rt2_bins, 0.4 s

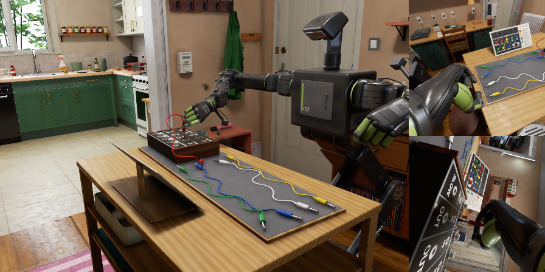R 568 -253 130, 84 -32 -44, 40 91 12, 2, tips 15 34 107, 18 57 108, 7 45 63, -10 43 56, -22 42 51. L 407 433 202, 4 -51 -86, -100 -3 -3, 12, tips 17 -28 106, 17 -67 108, 7 -44 74, -10 -40 66, -22 -39 59. Base. Camera 1120 924 450, -47 -84 -27, -87 49 -3

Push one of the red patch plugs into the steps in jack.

0 129 128 120 131 123 129 255 128 128 128 128 128 128 128 128 128 128 128 128 128 128 128 128 128 128 128 128 128 222 128 128 128 128 128 128 128 128 128 128 128 128 128 128 128 128 128 128
